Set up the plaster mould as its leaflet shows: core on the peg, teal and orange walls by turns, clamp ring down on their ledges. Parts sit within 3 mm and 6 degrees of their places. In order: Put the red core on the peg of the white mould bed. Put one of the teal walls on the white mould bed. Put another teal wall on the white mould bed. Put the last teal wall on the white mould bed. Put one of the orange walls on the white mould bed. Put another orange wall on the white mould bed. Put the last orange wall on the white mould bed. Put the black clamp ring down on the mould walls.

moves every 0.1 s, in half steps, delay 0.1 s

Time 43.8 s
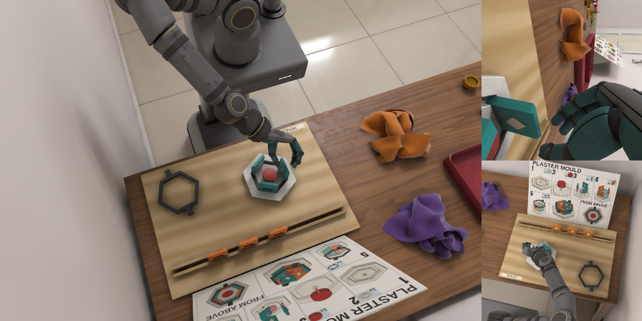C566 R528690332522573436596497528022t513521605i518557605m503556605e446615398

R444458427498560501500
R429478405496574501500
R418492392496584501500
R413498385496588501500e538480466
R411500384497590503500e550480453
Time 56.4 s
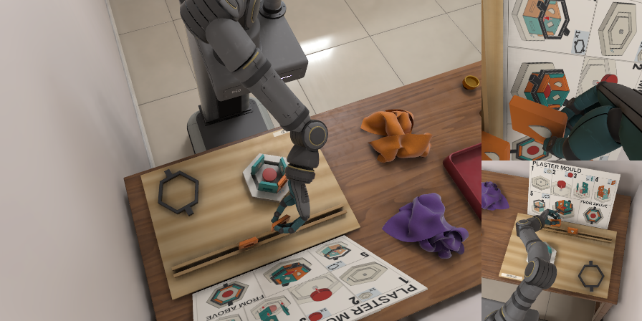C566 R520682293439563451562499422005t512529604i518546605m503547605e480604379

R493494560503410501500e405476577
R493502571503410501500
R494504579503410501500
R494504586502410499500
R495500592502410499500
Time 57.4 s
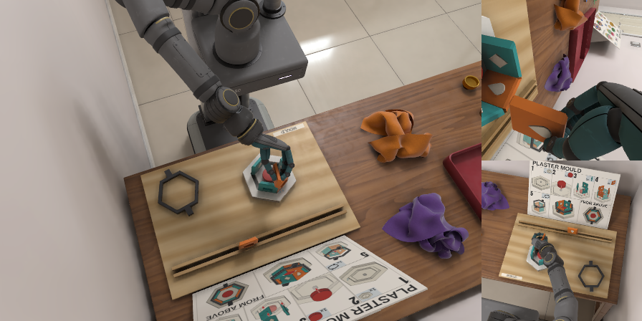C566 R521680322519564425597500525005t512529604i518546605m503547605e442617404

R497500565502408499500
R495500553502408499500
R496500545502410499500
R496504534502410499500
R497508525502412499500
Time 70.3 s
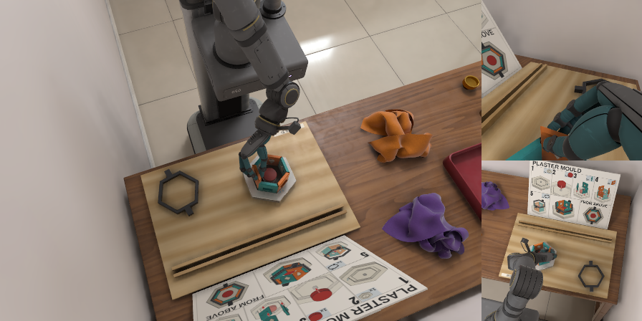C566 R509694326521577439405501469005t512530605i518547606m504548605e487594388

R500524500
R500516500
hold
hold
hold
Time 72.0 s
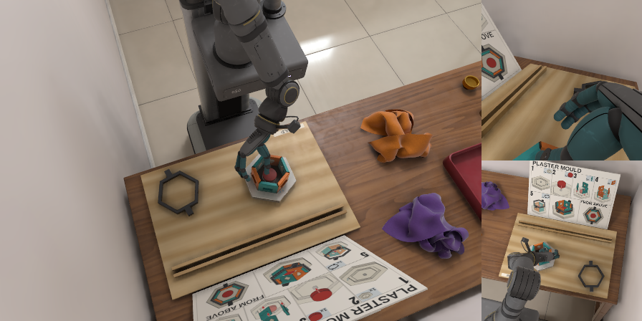C566 R508690326520577440405501469043t513511605i518568606m504567606e487593390

R413468486536512510500t500482498i500515499m500520499e492474552
R390482482547518512500t500487498i500511499e478492526
R374490480557522515500i500508498e460508496
R367496478563522514500
R365502479569522512500
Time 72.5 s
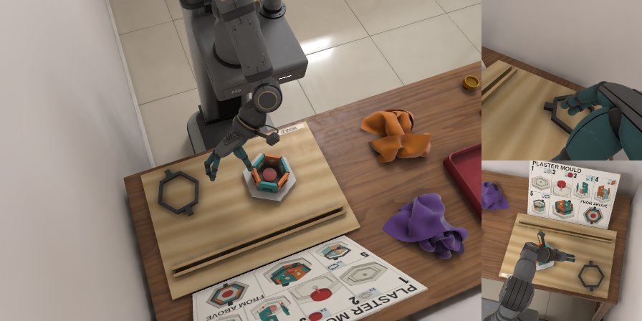C566 R490685324509592461402501480080t512490603i518588605m503589605e486588400

R365512479570522510500
R366536481567522508500
R373562482560520507500
R394590487546514504500
R419602490533510502500
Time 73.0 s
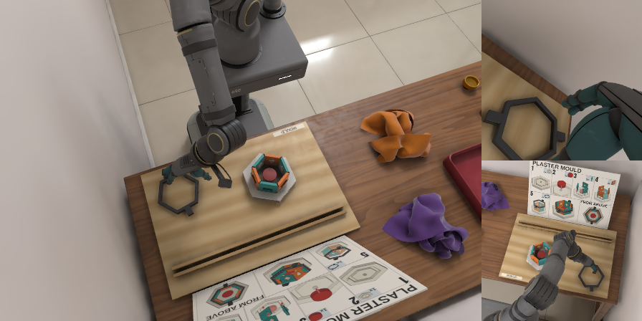C566 R463691321501600504400501495080t512490603i518590604m503589605e474598388

R451592495
R478568498510502503500
R493540498
hold
R500506500498500501500
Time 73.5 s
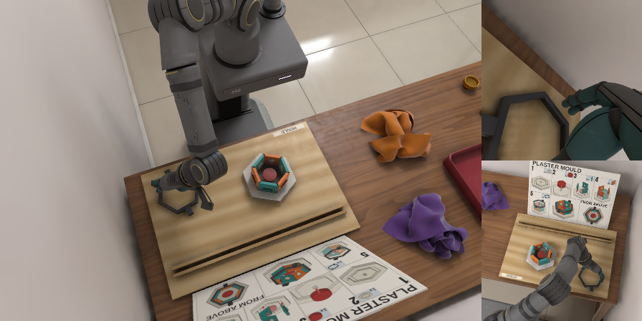C566 R455706321500599516400500499080t512490603i518590604m503589605e469611378

R500500500
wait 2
Rt500499500
Rt500495498i500506497m500504499
Rt499488494i500513493m500511495
Rt500484490i500515490m500515491
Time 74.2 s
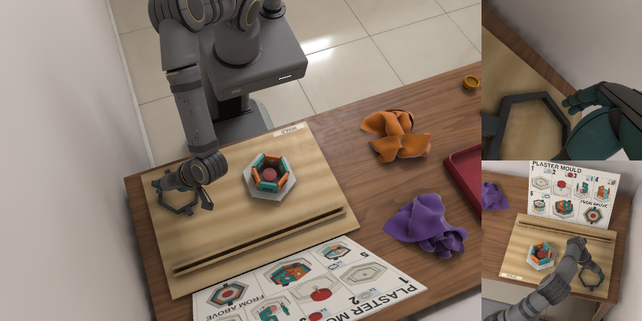C566 R455706321500599516400500499080t512488603i518591604m503590605e469612377

Rt500485489i500513490m500514489
Rt500490491i500510491m500509492
Rm500508494
hold
Rt501499499m500503498
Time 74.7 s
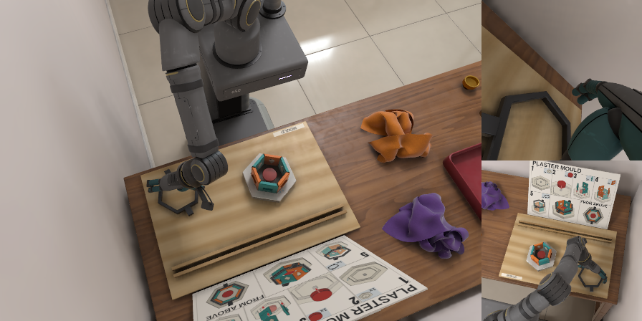C566 R455706321500599516400500499080t512470590i518609590m503608593e469612377

R500508500t501504504i500495504m500495504
R502522499500498504500
R502536499m500494504
R502540499t500503502i500496503m500495504
R502532499501500502500i500497503m500495504
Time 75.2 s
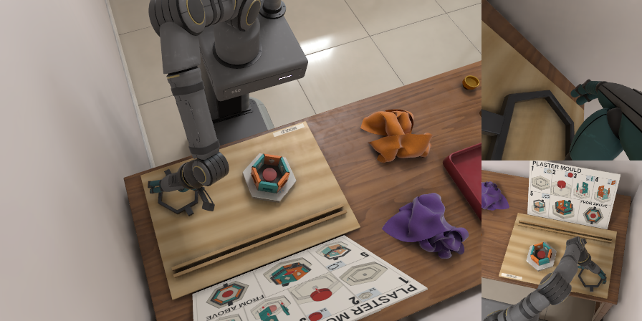C566 R455709320498599515400499498080t513473593i518605593m503605595e469613376

R500520500t500502501i500497503m500495503
R500510500t500502501i500496503m500494503
Rt500503502i500494504m500495503
Ri500494504m500501500
Rt500502502i500495503m500502499
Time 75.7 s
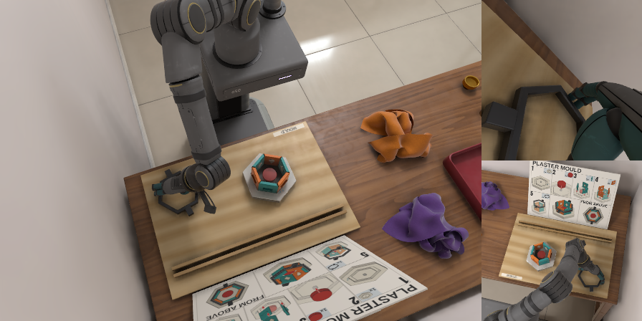C566 R455713320497599516400498498080t513476595i518600598m503598600e469616374

Rt500499499i500499500m500498500
Rt500502501i500496501m500496501
Rt500506503i500494502m500495502
hold
R500494500t500507503i500493503m500495502
R500484500t500507503
R502460499m500494502
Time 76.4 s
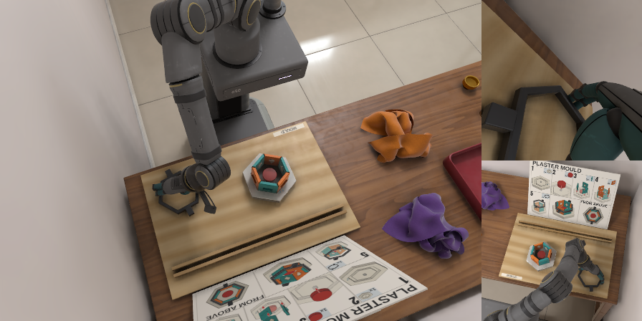C566 R455713320497599516400498498080t513479597i518597599m503597601e469616374

R504428500500498500500i500492503e500462528
R518408502500490500500t499505502
R541404506500476500500
R571420511500458500500
R601446517500440500500
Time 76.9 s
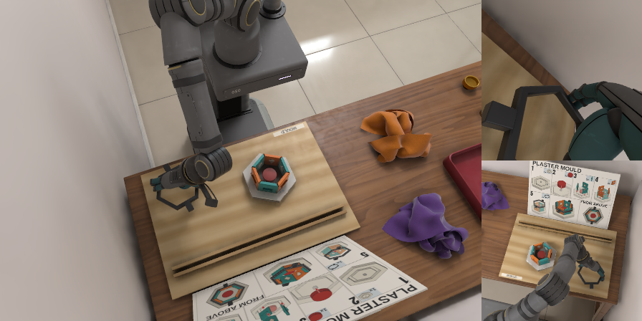C566 R459699321497599515400498491080t514480598i518598599m503597601e471605382

R621470520500426500500t498504502i500491504
R633488522500418500500
R637496522501414502500
R638498524502412499500e532466528
R638500524502412499500e529472525
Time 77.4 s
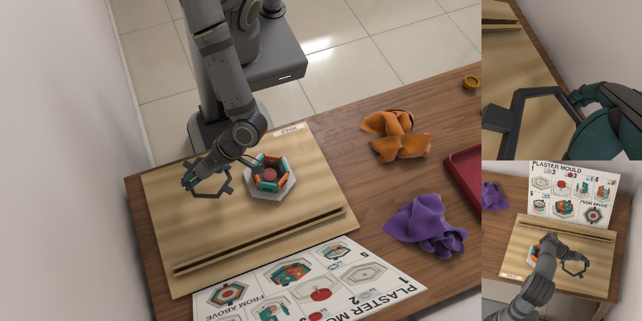C566 R480693324490599512414497448080t513479598i518597600m503597601e478597388

R636500525502412499500e526476524
R633500524500414500500e527482520
R631500523500418500500
R614500518500430500500
R589502515501446497500
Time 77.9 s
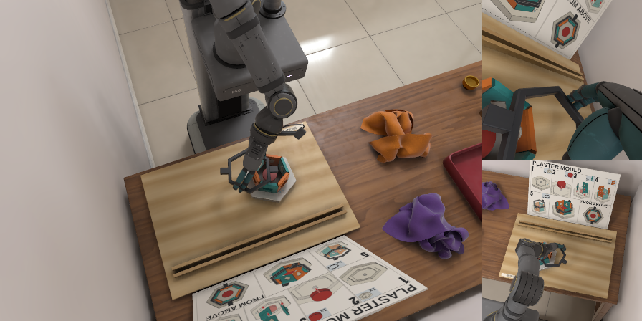C566 R506693329484599504459497409080t513479598i518597600m503597601e484592392

R559502509501466497500
R530502506501482497500
hold
hold
Rt499504501
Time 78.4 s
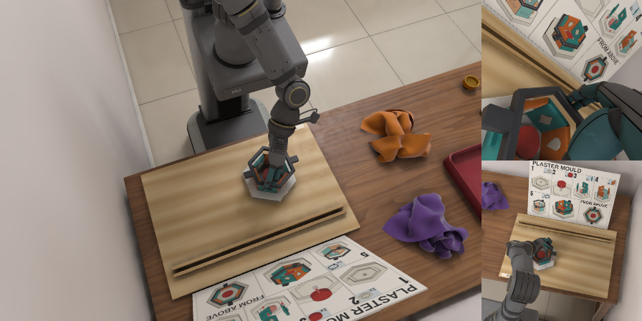C566 R519694331484599501483498402080t513479598i518597600m503597601e486592392

hold
hold
hold
R499500498
hold
R499500496
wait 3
R498502501
R497506499
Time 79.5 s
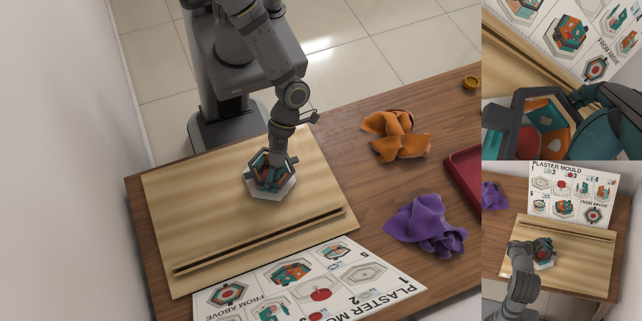C566 R519694331485599500483498402080t513480598i518597600m503597601e485592392

R497512499t498502501i499490504m501493502
R497518499
R500524500
R500528500
R500526500
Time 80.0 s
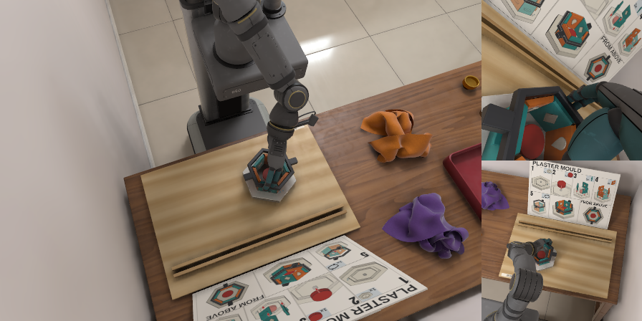C566 R518697331485599501483498402080t513479598i518597600m504597602e485593390

R499524498
R499518498
R500516500
R500510500
hold
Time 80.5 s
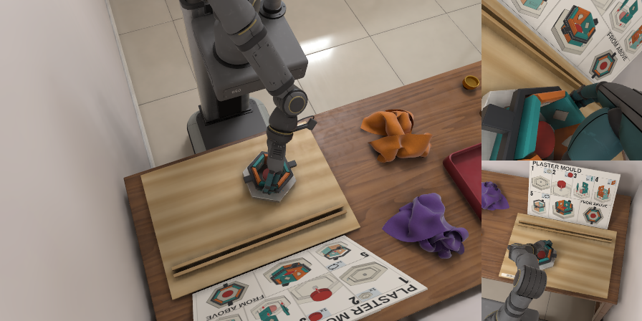C566 R518701330485599500483498402080t513479598i518597600m504597602e485596386

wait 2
Rt499502501i500496502m500497501
R498500501t501500500i500499500m500500501
Rt499499499i500501499m500501499
Rt500498499i500501499m500501499
R499500498t500497498i500502499m500502498
Rt498497498i500502499m500503498
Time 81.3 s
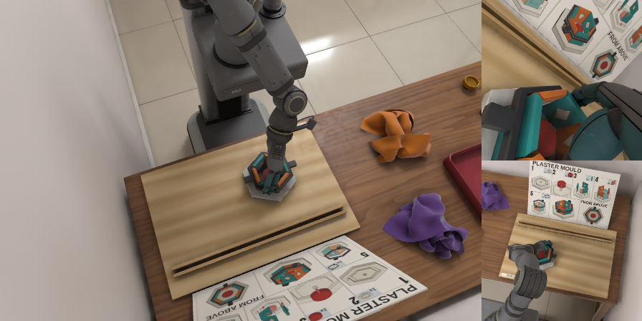C566 R518702331485599500483498402080t513477597i518599598m504599601e485596386

Rt499492492i500509493m500509492
R499496498t500493493i500510491m500510492
R500488500m500509493
R500474500
R500448500e501470542
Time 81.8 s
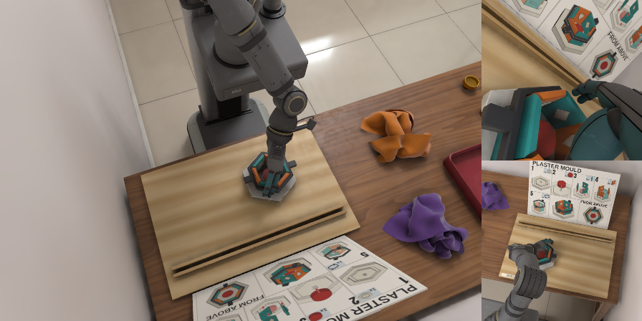C566 R518701330485599501483498402080t512469589i518609591m504609593e485596386

R498422501
R495398510
R493386522
R492398535502498499500
R490418542e638464670
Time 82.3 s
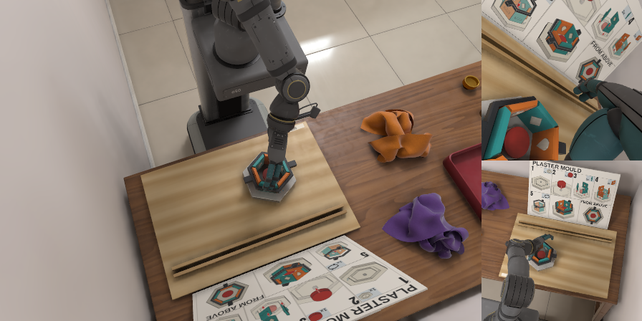C566 R518686332485599500483498402080t513469589i518610589m504611591e488587401

R492442535e626488640
R497464520498500501500
R500480506
hold
hold
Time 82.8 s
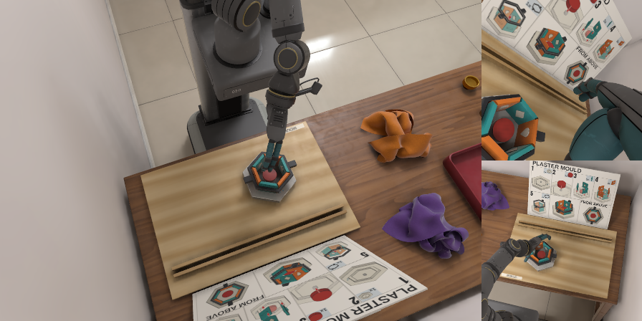C566 R517674338485599500483498401080t513469589i518610589m504611591e508583426

hold
hold
hold
hold
hold
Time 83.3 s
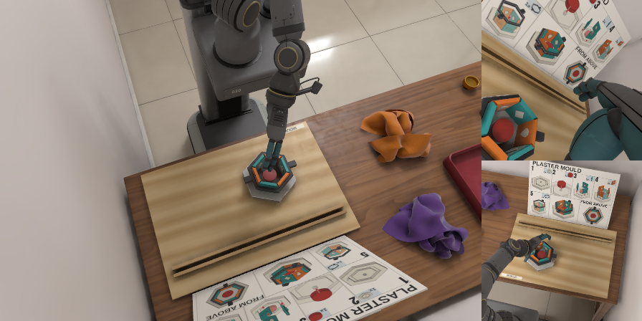C566 R517674338485599500483498401080t513469589i518610589m504611591e508583426

hold
hold
hold
hold
hold
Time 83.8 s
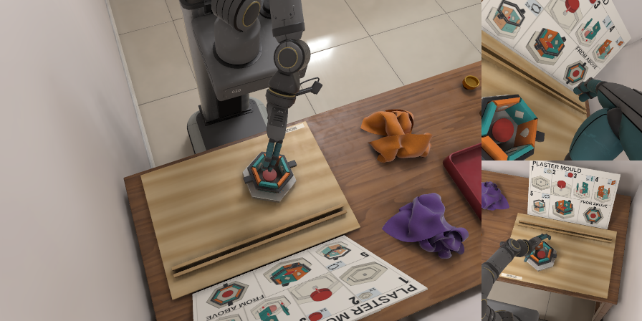C566 R517674338485599500483498401080t513469589i518610589m504611591e508583426

done
